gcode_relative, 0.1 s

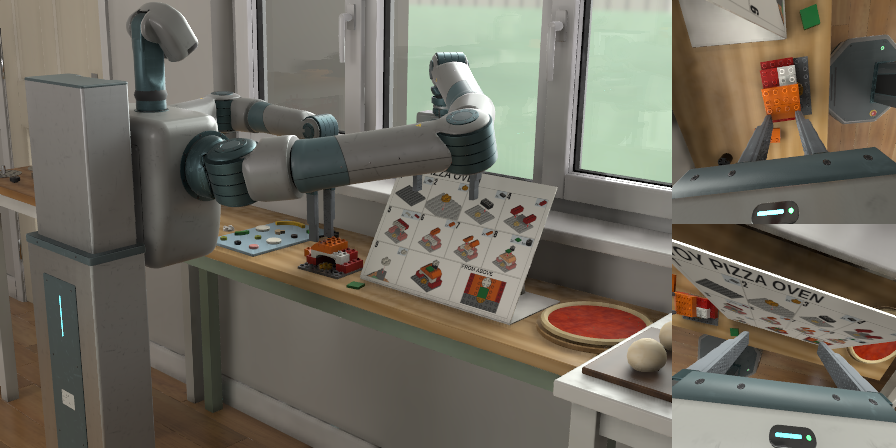R 543 -375 240, 0 0 -100, 13 -99 0, 128. L 514 -26 77, 0 -1 -100, -100 -5 0, 43. Base. Camera -1017 -1534 692, 70 67 -26, 69 -72 0

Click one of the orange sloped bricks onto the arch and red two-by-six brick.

T1 G91 G1 X-0.5 Y-0.1 Z0.3
T2 G91 G1 X10.7 Y12.7 Z0.5 A0.4 B0.2 C-1.0 S42.6
